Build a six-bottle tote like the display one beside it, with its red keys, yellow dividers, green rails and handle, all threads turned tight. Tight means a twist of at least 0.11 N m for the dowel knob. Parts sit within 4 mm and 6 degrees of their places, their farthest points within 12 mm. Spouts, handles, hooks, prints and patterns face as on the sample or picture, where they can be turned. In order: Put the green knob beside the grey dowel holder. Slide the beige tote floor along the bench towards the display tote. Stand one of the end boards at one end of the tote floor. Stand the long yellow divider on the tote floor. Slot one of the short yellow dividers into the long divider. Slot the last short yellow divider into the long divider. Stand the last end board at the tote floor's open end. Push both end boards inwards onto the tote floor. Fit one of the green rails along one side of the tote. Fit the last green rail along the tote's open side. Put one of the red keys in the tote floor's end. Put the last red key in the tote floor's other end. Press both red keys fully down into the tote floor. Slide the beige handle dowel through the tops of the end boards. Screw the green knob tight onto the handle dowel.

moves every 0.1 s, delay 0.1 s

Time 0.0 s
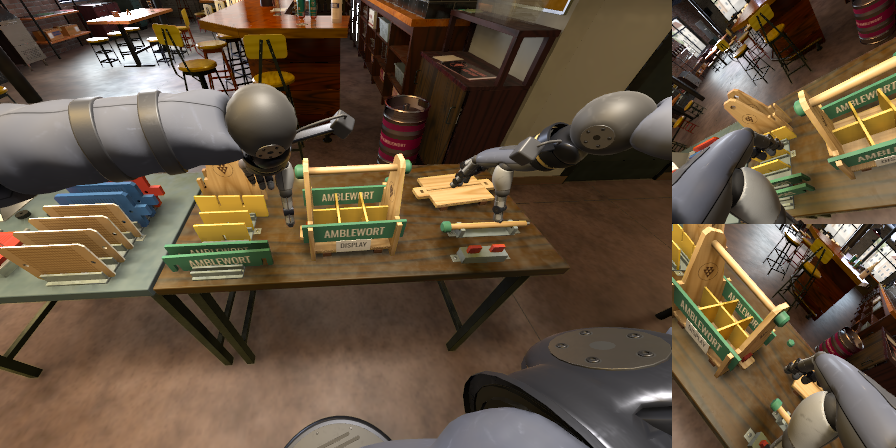C546 R569580351500600500463500593096t515488623i521606624m504606625r487607622l472604602e621512263 L472575343500600500537500407096t515512623i521394624m504394625r487393622l472396602e408525285

hold
R500497500 L500497500
R500491500e500491500 L500491500e500491500
R500482500e500482500 L500482500e500482500
R500476499e500478499 L500476499e500477500
R500474499e500479499 L500474499e500477499
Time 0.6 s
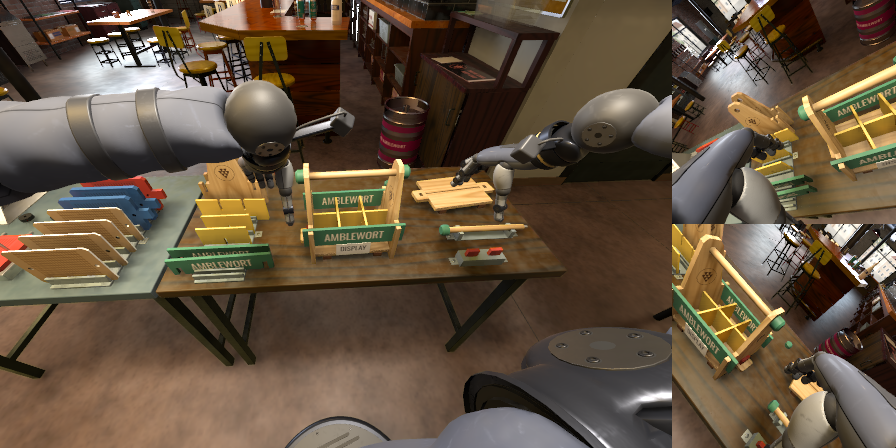C546 R569579351500600500463500593096t515488623i521606624m504606625r487607622l472604602e621513263 L472574343500600500537500407096t515512623i521394624m504394625r487393622l472396602e408526285

R500476500e500479499 L500477500e500478500
R499479500e500479500 L500480500e500479500
R499481500e500480501 L500481500e500480500
R500485500e500480502 L500484500e499482501
Re500486502 Le499490501
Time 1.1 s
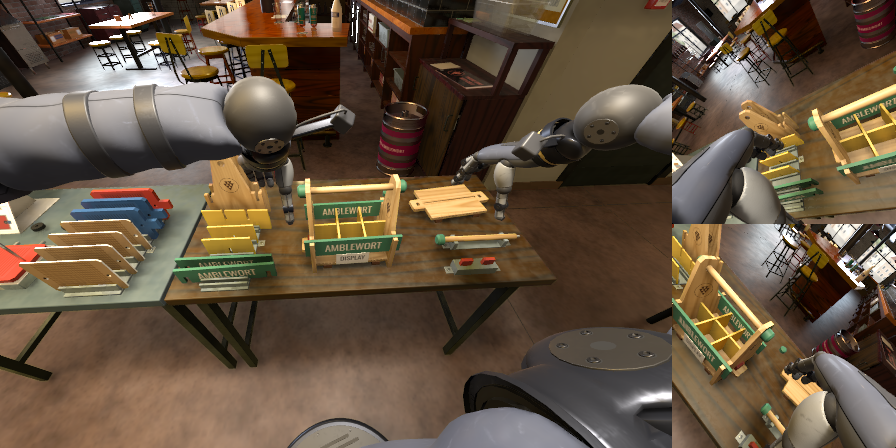C546 R569578351500600500463500593096t515488623i521606624m504606625r487607622l472604602e621513263 L472574343500600500537500407096t515512623i521394624m504394625r487393622l472396602e408525284

hold
R499500500
hold
R500499500
hold
L500499499500500499500
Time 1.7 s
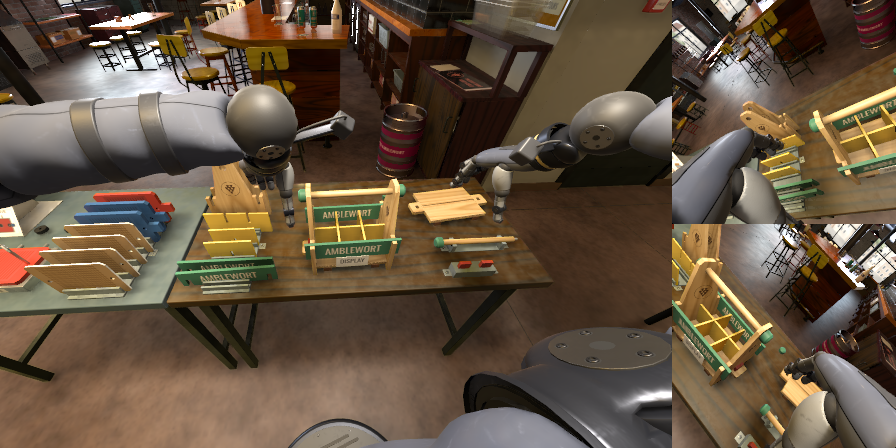C546 R569580351500600500463500593096t515488623i521606624m504606625r487607622l472604602e621512263 L472575343500600500537500407096t515512623i521394624m504394625r487393622l472396602e408525285

L502501499499500498500
L505503499498500495500
L508505498498500492500e497502499
L511506497497500490500e496503499
L514506496496500487500e494507499
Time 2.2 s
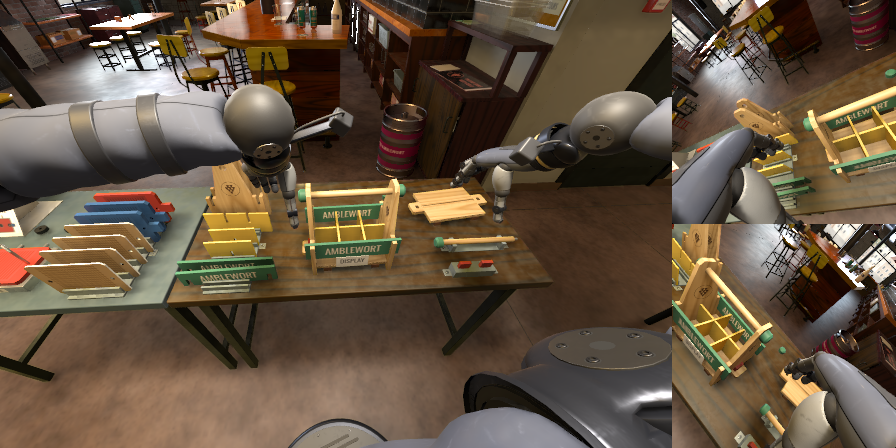C546 R569580351500600500463500593096t515488623i521606624m504606625r487607622l472604602e621512263 L474576343507600498537495407096t515512623i521394624m504394625r487393622l472396602e407527285

L517506495495500484500e493509499
L520506494495500481500e492511499
L523504494494498478500e492512499
L525502493492497475500e490514498
L526497493491497473500e490516498
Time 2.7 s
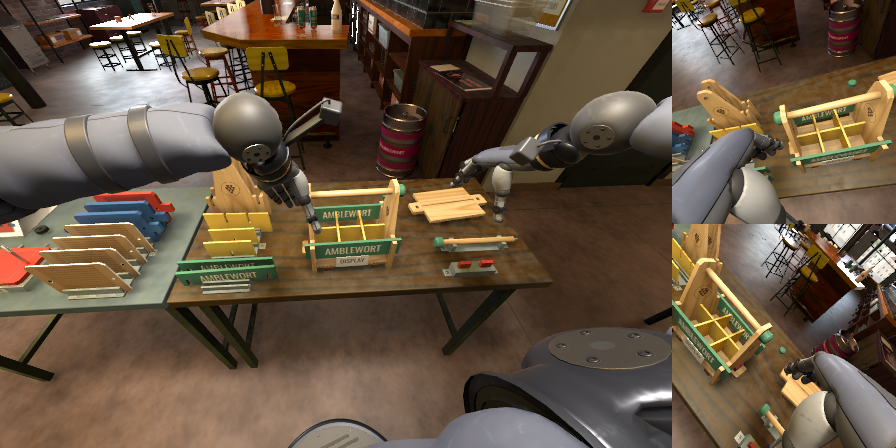C546 R569580351500600500463500593096t515488623i521606624m504606625r487607622l472604602e621512263 L486579340538592489534476409096t515512623i521394624m504394625r487393622l472396602e403531284

L526492493490496470500e489516497
L526487495489494468500e488518496
L524482497488492465500e488518495
L520476500487490463500e487520494
L514470504485488462500e488521494
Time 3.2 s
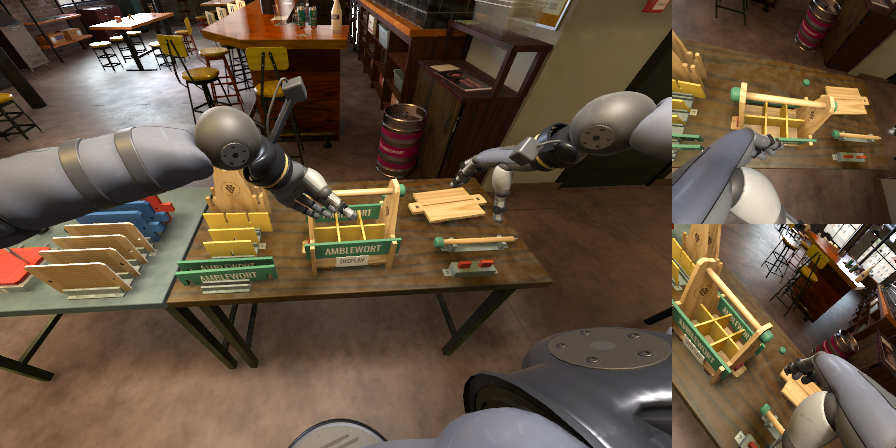C546 R569580351500600500463500593096t515488623i521606624m504606625r487607622l472604602e621512263 L502573336582554481518444419096t515512623i521394624m504394625r487393622l472396602e398540283

L507465509484487460500e488522493
L498461515483485458500e487524492
L487460521482483457500e486524489
L476461527481482456500e488525489
L462465533480480455500e487524487
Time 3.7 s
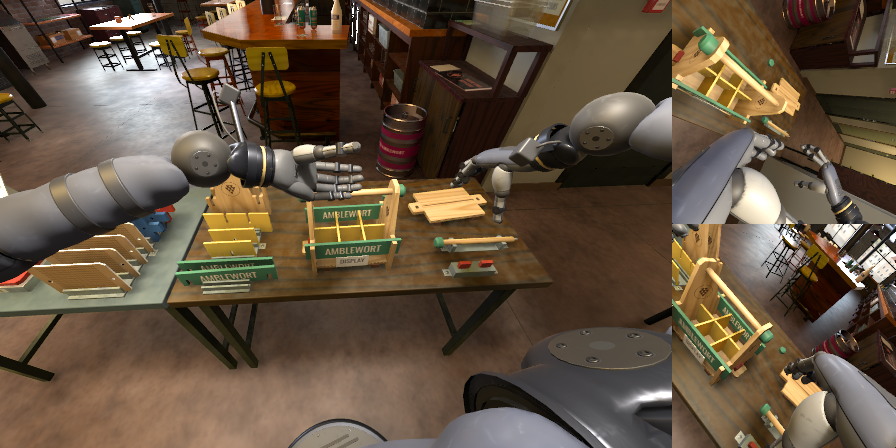C546 R569580351500600500463500593096t515488623i521606624m504606625r487607622l472604602e621512264 L504551344598479501484421441096t515512623i521394624m504394625r487393622l472396602e391552278

L448472537479478455500e488525486
L436482539478477454500
L424492538478476454500e488523483
L415504534479474454500e488521482
L411511526480474455500
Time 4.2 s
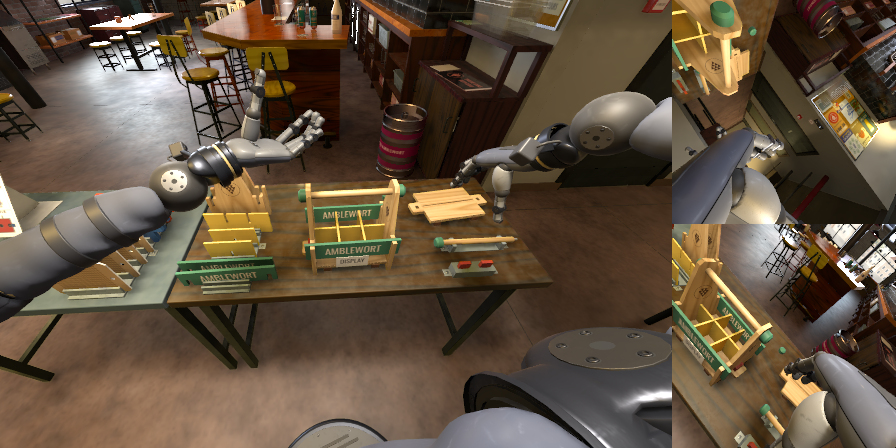C546 R569580351500600500463500593096t515488623i521606624m504606625r487607622l472604602e621512264 L472536365542426553440434455096t515512623i521394624m504394625r487393622l472396602e384565270

L412514514483475455500e489516481
L414512501488476454500e489512481
L413508490492476451500e487505480
L404510484492475449500e484498477
L402516484491475453500e483493476
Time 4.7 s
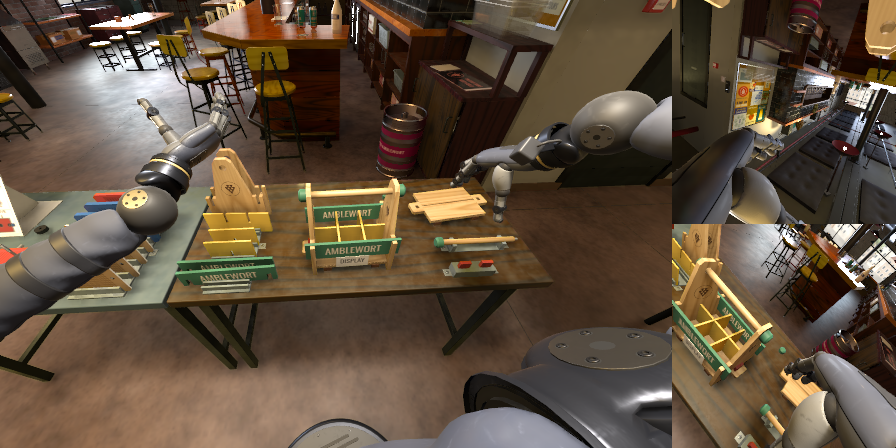C546 R569580351500600500463500593096t515488623i521606624m504606625r487607622l472604602e621512263 L421543371452449571426481436096t515512623i521394624m504394625r487393622l472396602e378572260

L411523486489478460500e485489479
L424525487488482467500e487488481
L435524485487484470500e489489483
L443524481488485471500e491489485
L451522477490486471500e491490483
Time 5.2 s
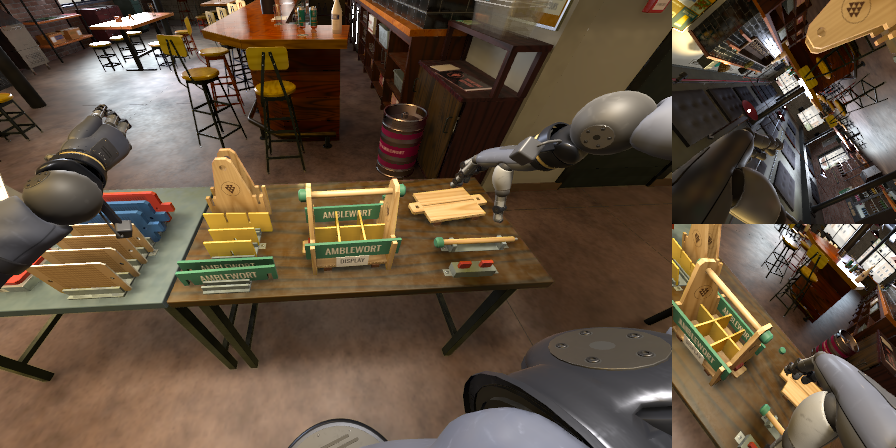C546 R569580351500600500463500593096t515488623i521606624m504606625r487607622l472604602e621512263 L375557362412513547454510412096t515512623i521394624m504394625r487393622l472396602e370567248

L458520474491486471500e492490484
L465519472492487472500e493491485
L472516472493488473500e493491484
L479513472494490473500e494492485
L484509473494491474500e495493486
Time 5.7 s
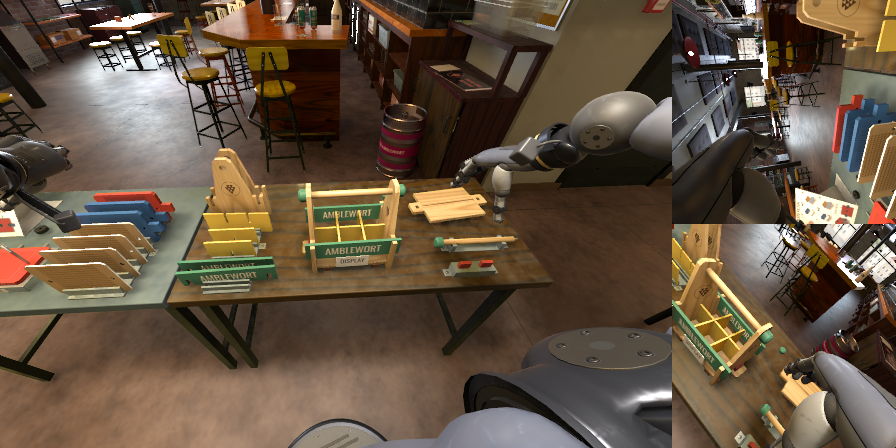C546 R569580351500600500463500593096t515488623i521606624m504606625r487607622l472604602e621512264 L354570347425563520484511402096t515512623i521394624m504394625r487393622l472396602e366562239

L488507474495492476500e495492485
L492504476496492477500e496493486
L495501477497493478500e497495489
L498499479498494480500e497494488
L499498481498495482500e497493488
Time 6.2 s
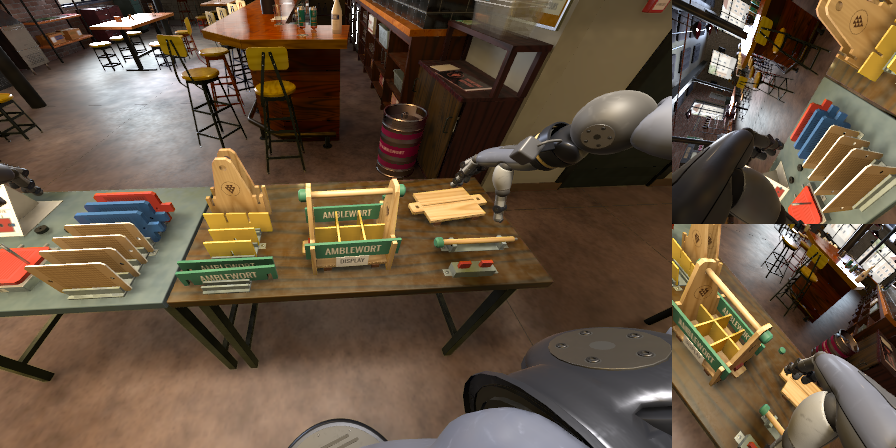C546 R569580351500600500463500593096t515488623i521606624m504606625r487607622l472604602e621512264 L349575333458591505503506400096t515512623i521394624m504394625r487393622l472396602e363558232

L501496483498496483500
L502495485499497485500
L502494487499498487500
L502494488499498489500
L502494490500498490500
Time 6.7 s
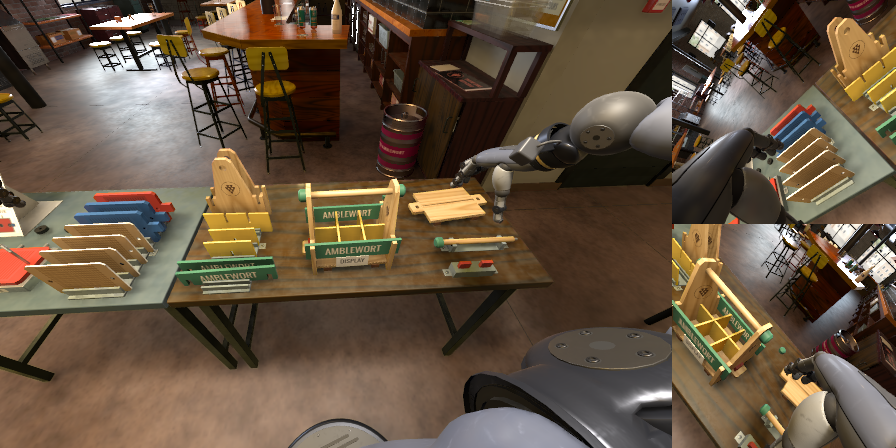C546 R569580351500600500463500593096t515488623i521606624m504606625r487607622l472604602e621512264 L350573324486599500511502401096t515512623i521394624m504394625r487393622l472396602e362556226

L502495492500499492500
L502497494500499494500
L501498496
L500499498500500498500
L500499500
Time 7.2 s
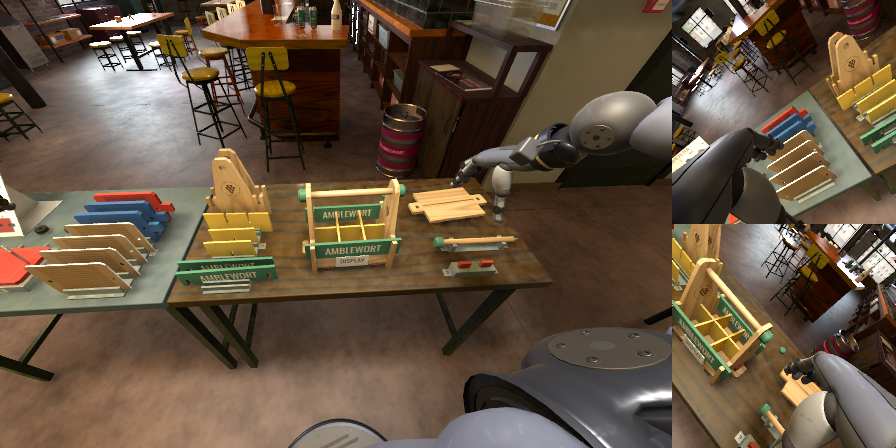C546 R569580351500600500463500593096t515488623i521606624m504606625r487607622l472604602e621512264 L352571320499600500513500401096t515512623i521394624m504394625r487393622l472396602e362556224

hold
hold
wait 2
Lr500504501
Li501500500m501500500r500524499l501512505
Li502500500m502500500r501558481l505543504
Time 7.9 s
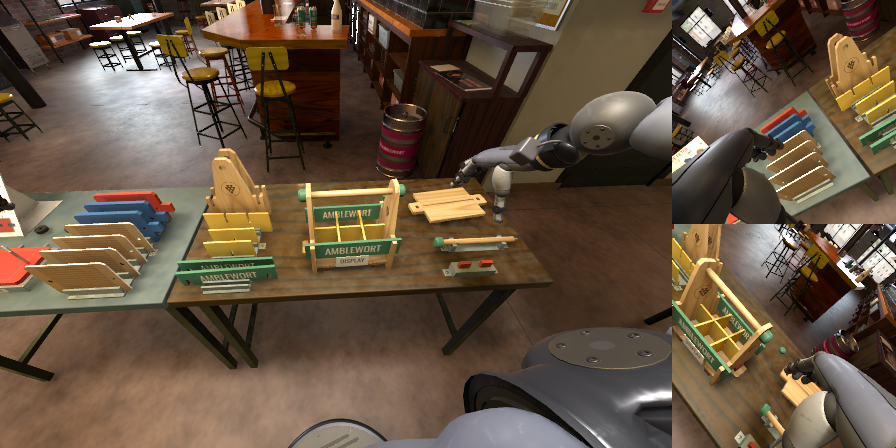C546 R569580351500600500463500593096t515488623i521606624m504606625r487607622l472604602e621512264 L352571320500600500513500401096t515512623i521394624m504394625r487394622l472396602e362556224

Lr502560455l507563481
Li502500500r502539451l505551456
Lr502512467l503523457
hold
Ll500499491
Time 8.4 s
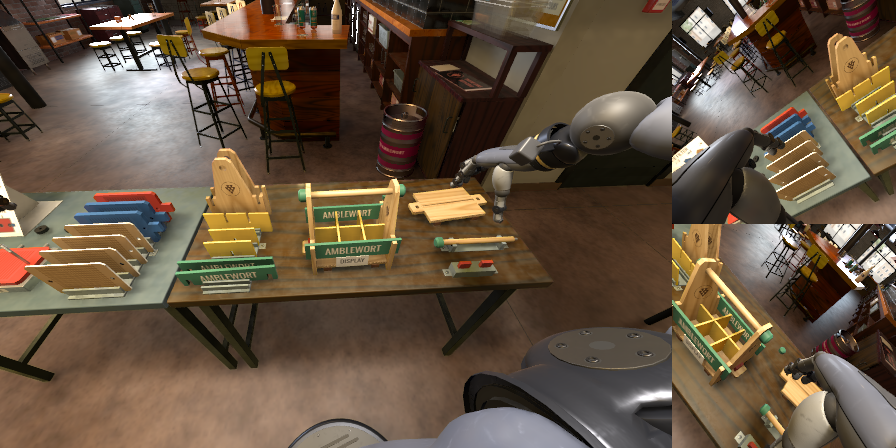C546 R569580351500600500463500593096t515488623i521606624m504606625r487607622l472604602e621512264 L352571320500600500513500401096t515512623i524395624m506394625r489460573l478463569e362556224

Lr500499495l500499496
hold
R498502501499500502500e503507503
R496504502499501503500e507514504
R495505503499501504500e509520506
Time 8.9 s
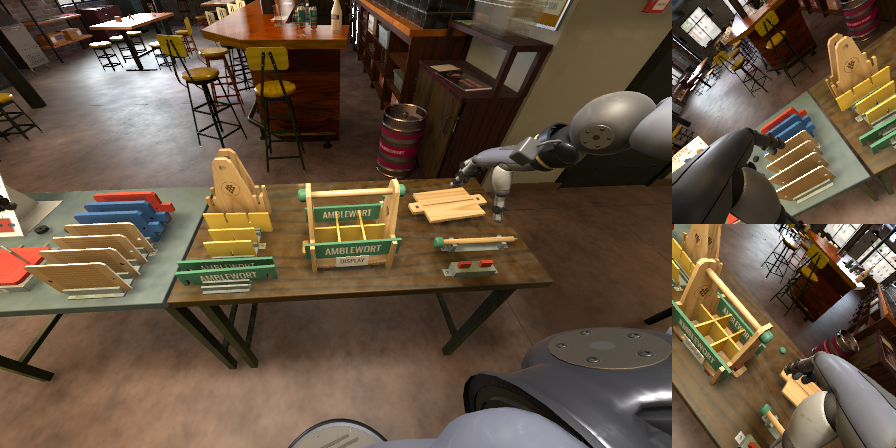C546 R569580351499600500463500593096t515488623i521606624m504606625r487607622l472604602e622513264 L352571320500600500513500401096t515512623i524395624m506394625r490460567l478461560e362556224

R492506504498501505500e510524509 L501500500
R488508505497500506500e510529513
R484509507497500507500e509533517
R479508508497500508500e507537521
R474508509496499507500e504539527
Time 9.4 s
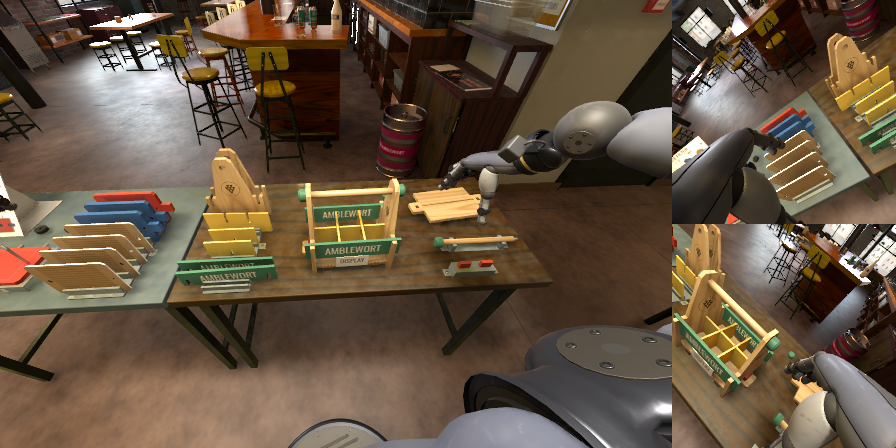C546 R563584353489599496464500593096t515488623i521606624m504606625r487607622l472604602e626527270 L352571320500600500513500401096t515512623i524395624m506394625r490460567l479461560e362556224

R469507510496497507500e500540532 Le499496499
R463505510496496506500e495539537
R457501510496496505500e489535541
R453498509497495503500e483532545
R450494507498494502500e477527547
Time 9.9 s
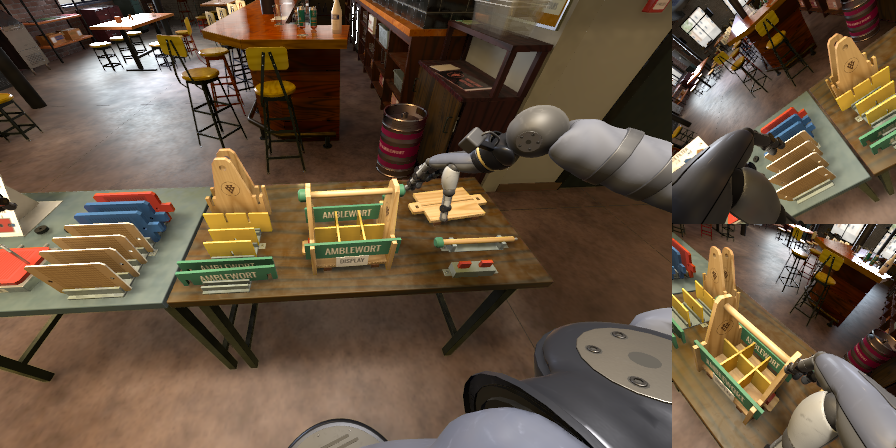C546 R545586358477597487459503591096t515488623i521606624m504606625r487607622l472604602e625547288 L352570320500600500513500401096t515512623i524395624m506394625r490460566l479461560e362555223

R447490506499493500500e472519548
R446486504500493498500e467510548
R447482502502493497500e462504546
R449480499503494496500e460498542
R452479496504495495500e460493537
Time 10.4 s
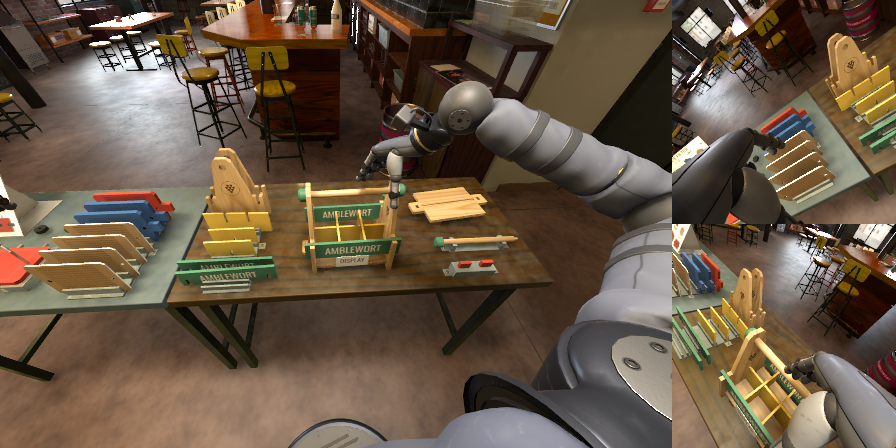C546 R517580360480597483448505585096t515488623i521606624m504606625r487607622l472604602e608556313 L352570319500600500513500401096t515512623i524395624m506394625r490460566l479461560e362554223

R455477494505495494500e459488533
R459477493506496494500e461484528
R464479492506497494500e463482522
R470480492506498494500e467481517
R475482492506498495500e470483513
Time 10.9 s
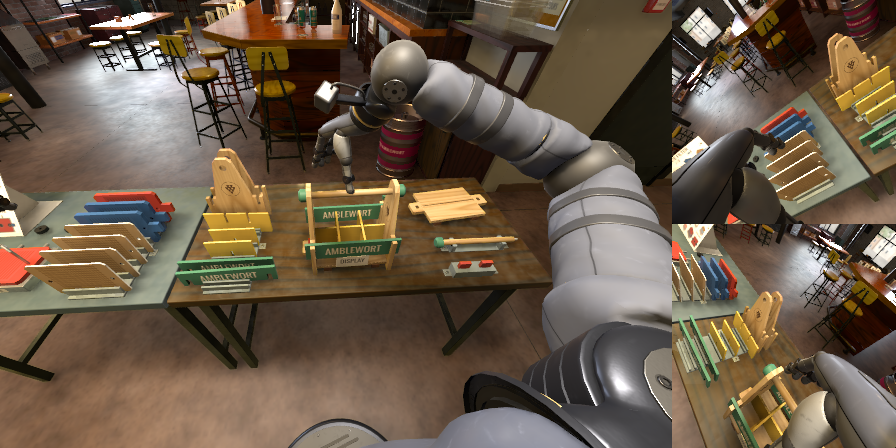C546 R494570358492599491442503581096t515488623i521606624m504606625r487607622l472604602e587550330 L352571320500600500513500401096t515512623i524395624m506394625r490460566l479461560e362555223

R480485493506499496500e476485509
R485489494504499497500e482488506
R490492496503499498500e486492504
R495495497e492496502
R498498499501500500500e498496500
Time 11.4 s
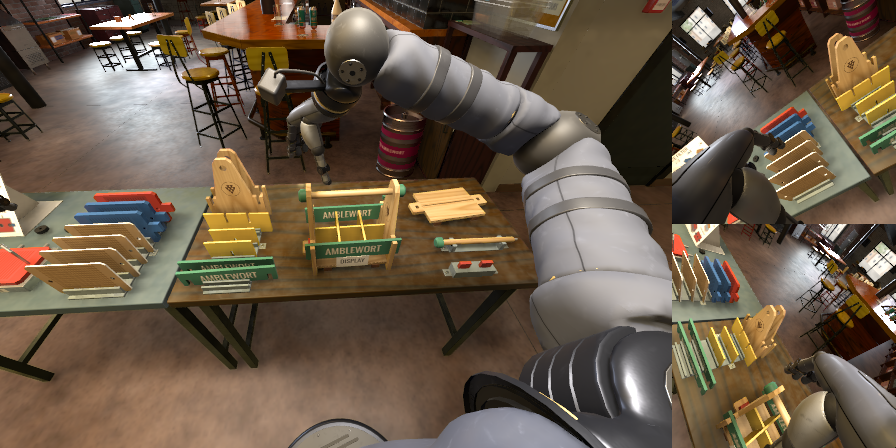C546 R484562355500600499440500580096t515488623i521606624m504606625r487607622l472604602e575542335 L352571320500600500513500401096t515512623i524395624m506394625r490460566l479461560e362555223

Re499499500
R500500500500500500500
hold
hold
Rr500498500
Ri501500500m501500500r500475500l501490505
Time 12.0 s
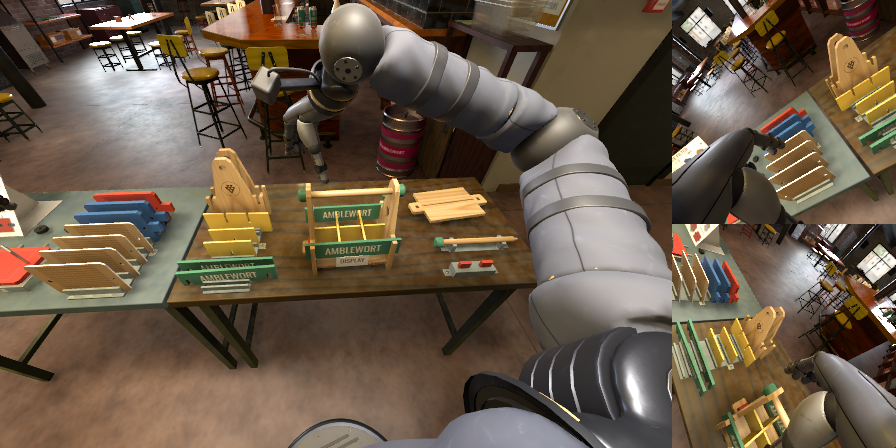C546 R484561355500600500440500580096t515488623i521606624m504606625r487607622l472604602e574541335 L352571320500600500513500401096t515512623i524395624m506394625r490460566l479461560e362555223

Ri502500500m502500500r501445484l504460505
Rr502440459l507438484
Ri502500500r502461446l506447457
Rr502486464l503474456
Rl500497472
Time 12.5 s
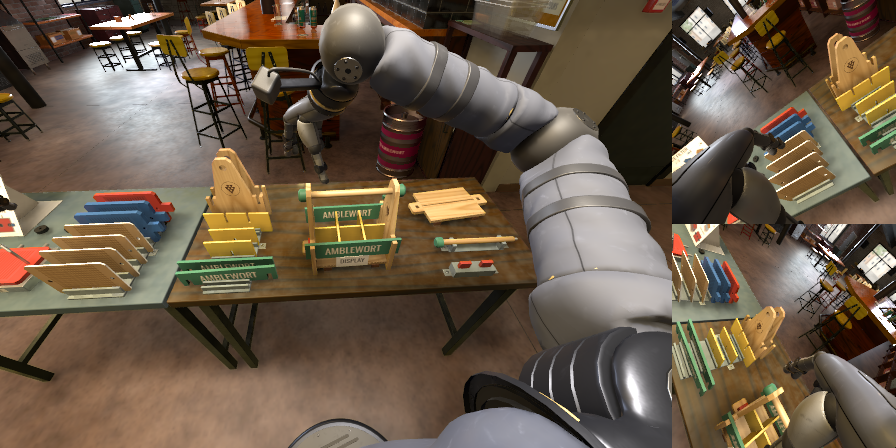C546 R484562355500600500440500580096t515488623i523605624m506606625r489541584l478542589e574541335 L352571320500600500513500401096t515512623i524395624m506394625r490460566l479461560e362555223

Rr500500498l500500492
Rr500501496l501501496
B501500495
Rr500500498 B502500486
Rr500500499l500500499 B503500476
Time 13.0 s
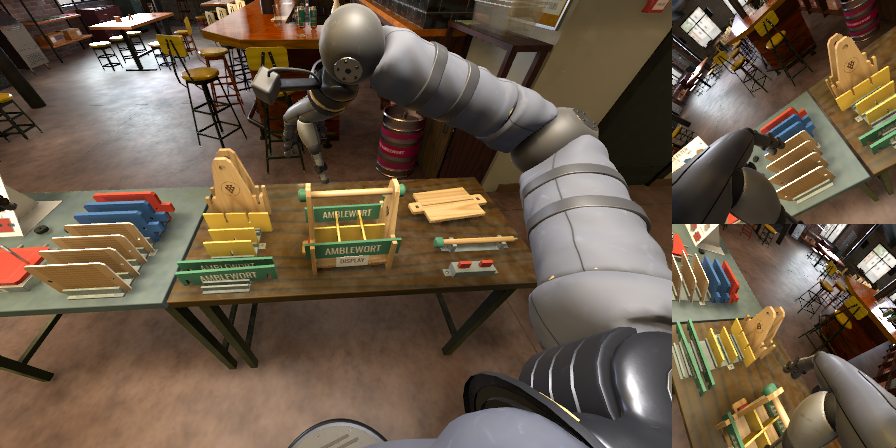C546 R484561355500600500440500580096t515488623i524605624m506606625r490541567l479539560e574541335 L352571320500600500513500401096t515512623i524395624m506394625r490460566l479461560e362555223

R502501501 L502500502 B504500467
B506500459
R502500501 B507500451
L501500501 B508500444
R501500500 B509499438
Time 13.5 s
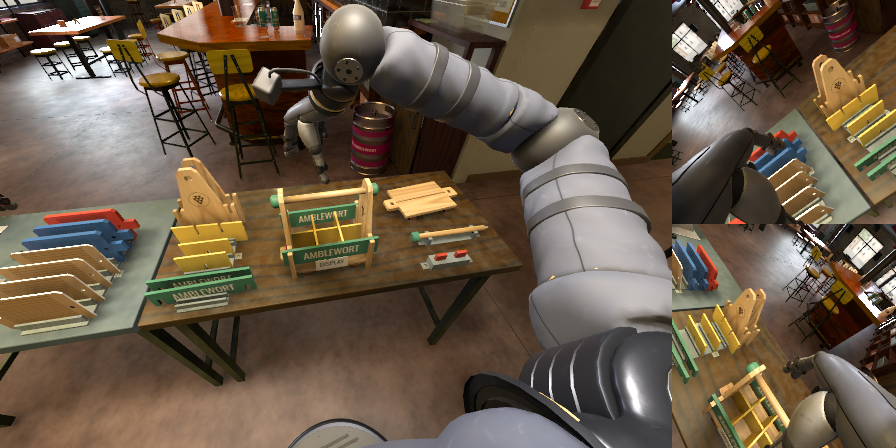C546 R484562355500600500440500580096t515488623i524605624m506606625r490540566l479539559e575541335 L352571320500600500513500401096t515512623i524395624m506394625r490460566l479461560e362555224

L501499501 B510499432
B510499428
R502500501 B510499424
B511499420
L501499500 B512499418
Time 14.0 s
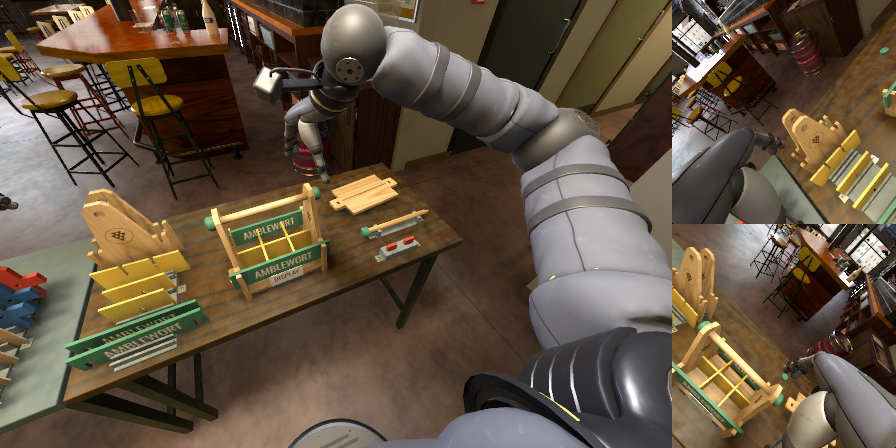C546 R484562355500600500440500580096t515488623i524605624m506606625r490540566l479539559e575541334 L352571320500600500513500401096t515512623i524395624m506394625r490460566l479461560e362555224

B512499418
B511499418
B511499419
B511499421
B511499425
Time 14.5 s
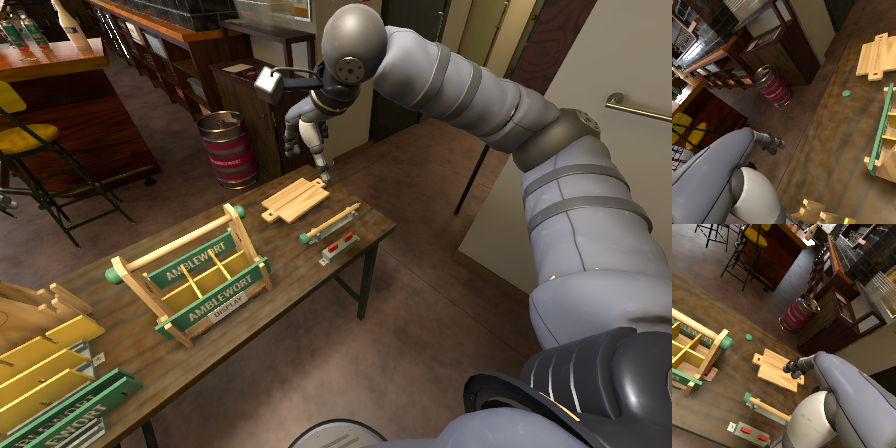C546 R484562355500600500440500580096t515488623i524605624m506606625r490540566l479539559e575542334 L353571320500600500513500401096t515512623i524395624m506394625r490460566l479461560e362555224

B510499429
B509499434
L500500499 B508499440
B508499447
L500500498 B507499454
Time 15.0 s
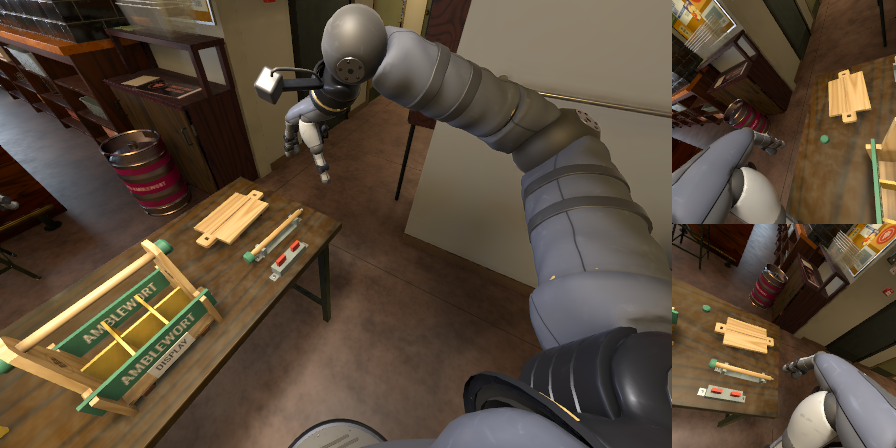C546 R484562355500600500440500580096t515488623i524605624m506606625r490540566l479539559e575542334 L353571320500600500513500401096t515512623i524395624m506394625r490460566l479461560e362554224

R499500499 B505499462
R498500499 L499500499 B504499471
L499499498 B503500480
B501500489
R499499499 L499500498 B502500496
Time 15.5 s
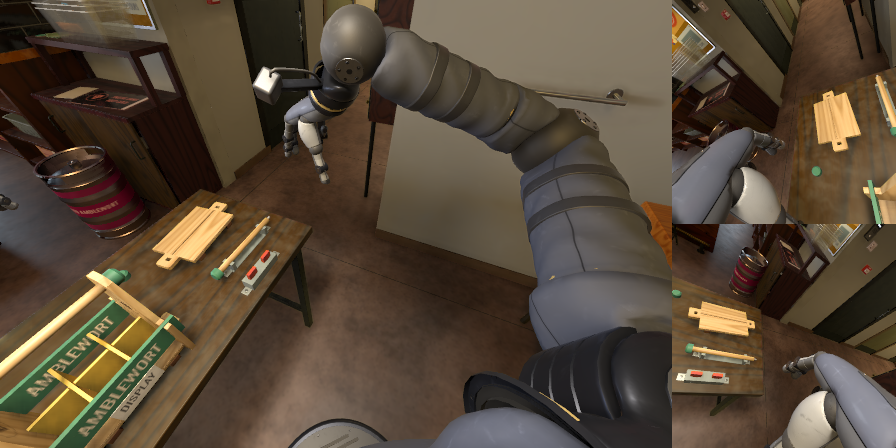C546 R484562355500600500440500580096t515488623i524605624m506606625r490540566l479539559e574542334 L352570320500600500513500401096t515512623i524395624m506394625r490460566l479461560e362555224

B509500499
B521500500
B533500501
L498503506 B543500503
B551500503
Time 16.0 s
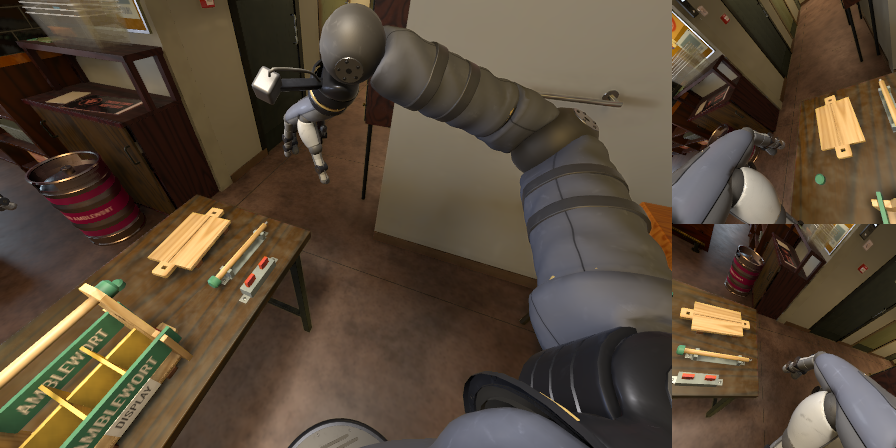C545 R484561355500600501440499580096t515488623i524605624m506606625r490540566l479539559e574542336 L352570320500600501513501401096t515512623i524395624m506394625r490460566l479461560e361555225

B557500503
B562500502
B565500502
B565500501
B562500501
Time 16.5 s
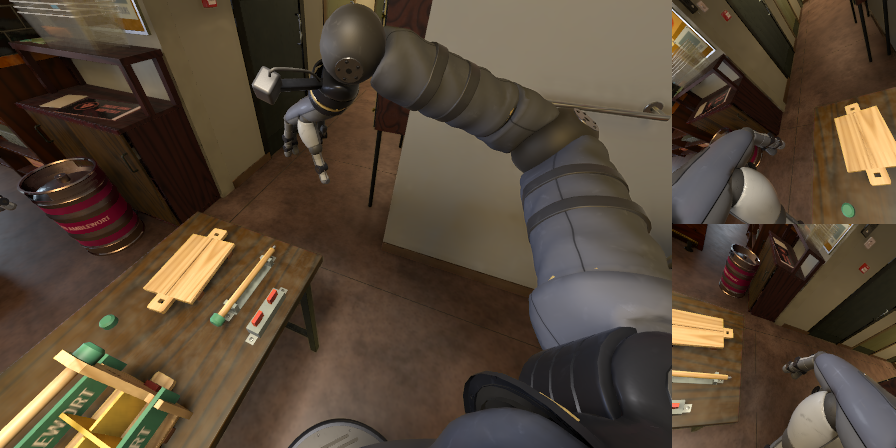C545 R484561355500600500440500580096t515488623i524605624m506606625r490540566l479539559e574541335 L352570320500600500513500401096t515512623i524395624m506394625r490460566l479461560e362555224

B558500500
B552500500
B544500500
B534500500
B522500500
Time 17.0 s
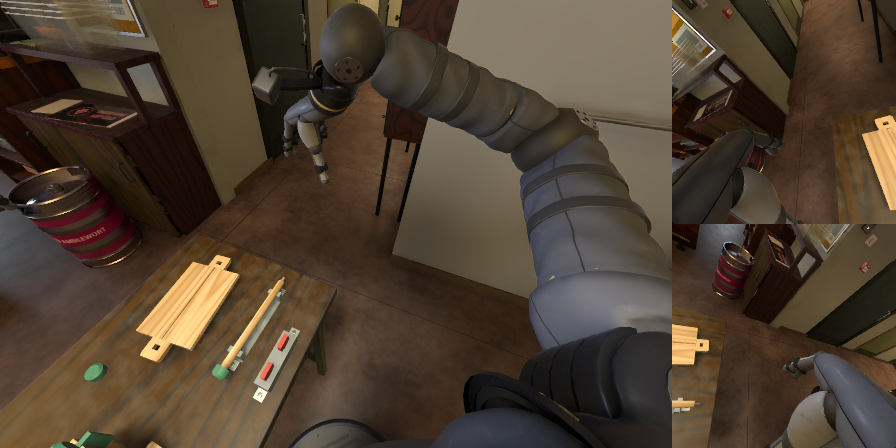C546 R484562354500600500440500580096t515488623i524605624m506606625r490540566l479539559e575541334 L352571319500600500513500401096t515512623i524395624m506394625r490460566l479461560e362554223

B511500500
B503500503
B499500509
B499500518
B500500527
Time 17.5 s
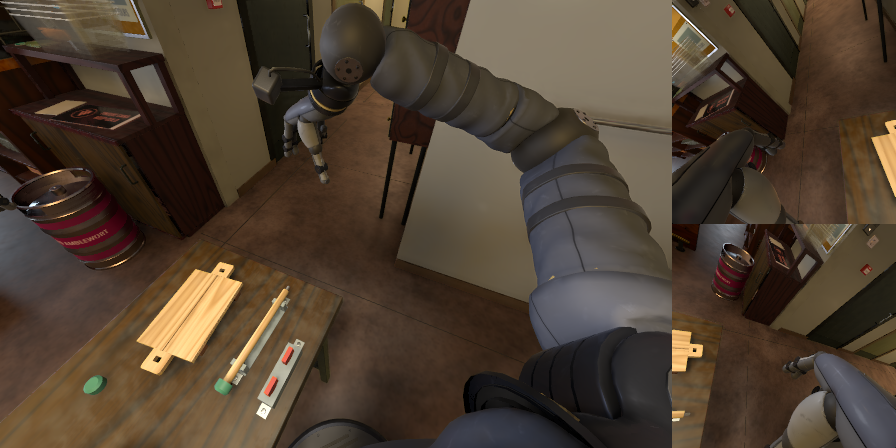C546 R484561355500600500440500580096t515488623i524605624m506606625r490540566l479539559e574541335 L352570320500600500513500401096t515512623i524395624m506394625r490460566l479461560e362555224

R497501502 L498502501 B500500537
R497501501 L498501500 B500500546
L499500497 B500500554
L499499497500499500500 B500500561
B500500567
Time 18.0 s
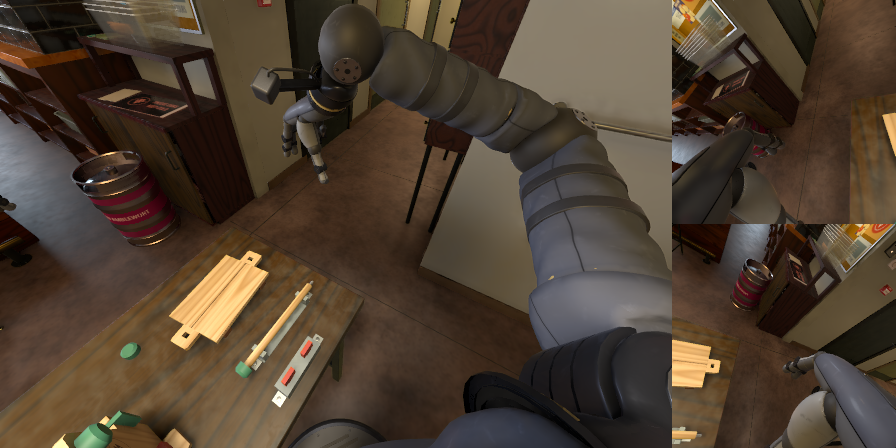C546 R483562355500600500440500580096t515488623i524605624m506606625r490540566l479539559e574541334 L352571319500600500513500401096t515512623i524395624m506394625r490460566l479461560e362555223

L500500499 B500500572
R499500500 B500500577
B500500580
B501500582
B501500582
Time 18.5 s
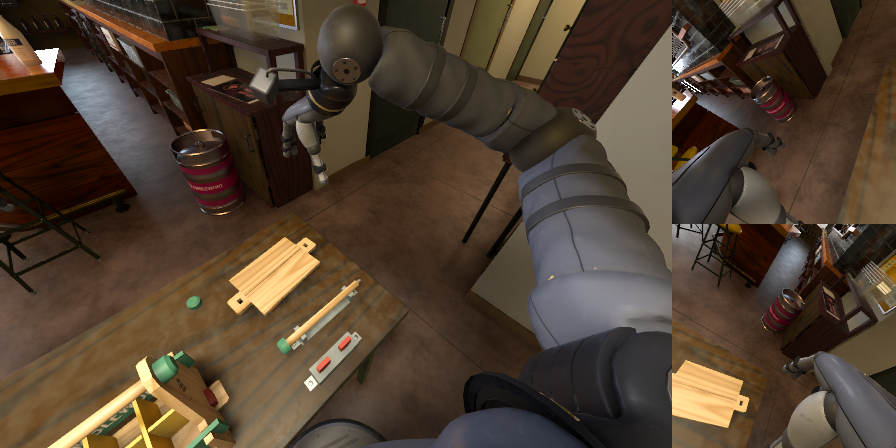C546 R483562354500600500440500580096t515488623i524605624m506606625r490540566l479539559e574541335 L352571319500600500514500401096t515512623i524395624m506394625r490460566l479461560e362554223

B500500582
B500500581
L500499499 B500500579
B500500575
B500500570
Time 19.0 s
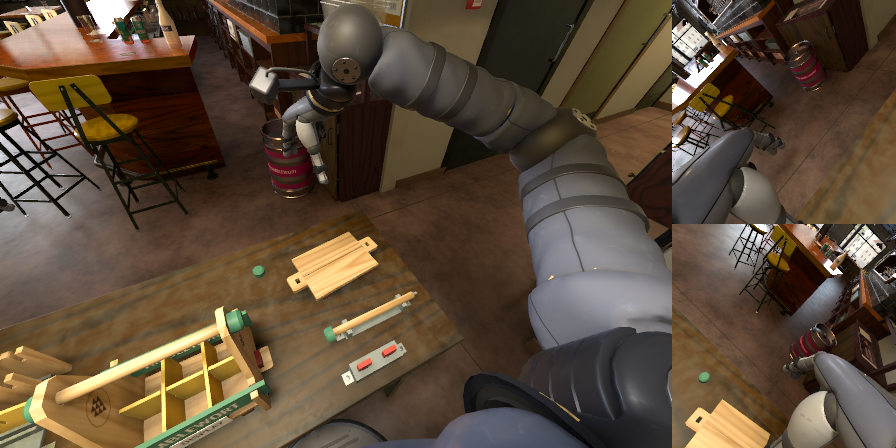C546 R483562354500600500440500580096t515488623i524605624m506606625r490540566l479539559e574541335 L352571319500600500514500401096t515512623i524395624m506394625r490460566l479461560e362555223

B500500565
L502499501 B500500559
B500500551
R502500500 B500500543
L501500501 B500500534
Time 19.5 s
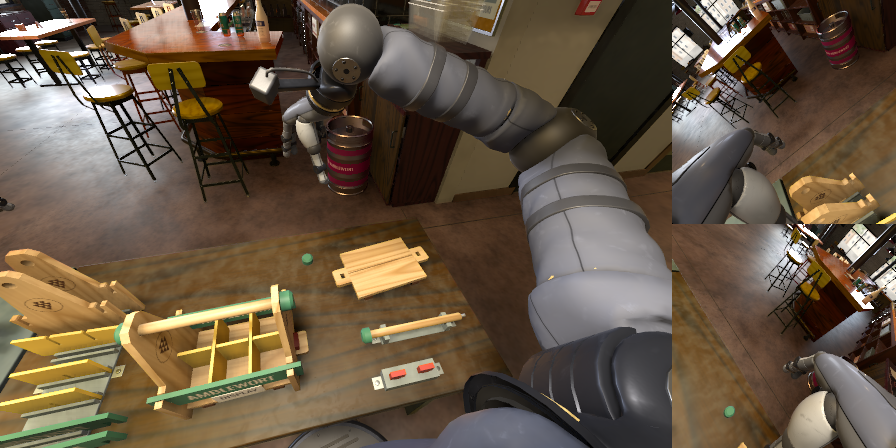C546 R483562354500600500440500580096t515488623i524605624m506606625r490540566l479539559e574541335 L352570319500600500514500401096t515512623i524395624m506394625r490460566l479461560e362555223

B500500526
L502500501 B500500516
R502500501 L502500502 B500500507
L501500501500501500500
hold
